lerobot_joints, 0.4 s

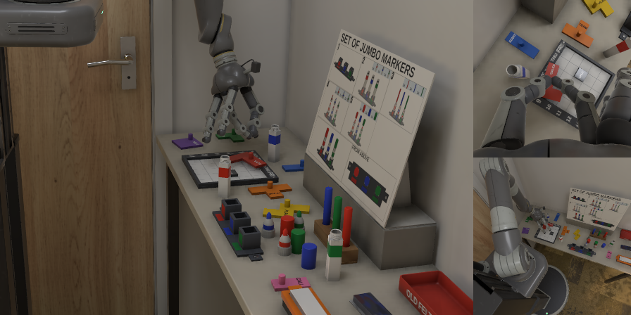R joints -44 62 -3 104 130 -39 69, 514 213 96, 31 -43 -85, -77 -64 4, 0, tips 0 -12 176, 30 119 162, 0 7 178, -30 119 162. Torso joints 970. Base. Camera 328 -1582 691, 8 93 -35, 100 -8 3
{"j1.pos": -44.5, "j2.pos": 62.0, "j3.pos": -3.0, "j4.pos": 103.8, "j5.pos": 130.2, "j6.pos": -39.2, "j7.pos": 68.5, "grip.pos": 0, "thumb_x.pos": 0.0, "thumb_y.pos": -12.4, "thumb_z.pos": 175.8, "index_x.pos": 30.3, "index_y.pos": 119.2, "index_z.pos": 161.7, "middle_x.pos": 0.0, "middle_y.pos": 7.3, "middle_z.pos": 178.2, "ring_x.pos": -30.3, "ring_y.pos": 118.5, "ring_z.pos": 162.0, "t1.pos": 969.7, "forward.pos": 0.0, "left.pos": 0.0, "turn_left.pos": 0.0}

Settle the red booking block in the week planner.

{"j1.pos": -54.2, "j2.pos": 64.5, "j3.pos": -13.6, "j4.pos": 109.7, "j5.pos": 105.8, "j6.pos": -23.0, "j7.pos": 80.8, "grip.pos": 18, "thumb_x.pos": 0.0, "thumb_y.pos": -26.9, "thumb_z.pos": 175.9, "index_x.pos": 30.3, "index_y.pos": 124.2, "index_z.pos": 156.7, "middle_x.pos": 0.0, "middle_y.pos": 24.4, "middle_z.pos": 178.0, "ring_x.pos": -30.3, "ring_y.pos": 124.5, "ring_z.pos": 157.0, "t1.pos": 969.7, "forward.pos": 0.1, "left.pos": 0.0, "turn_left.pos": 0.0}
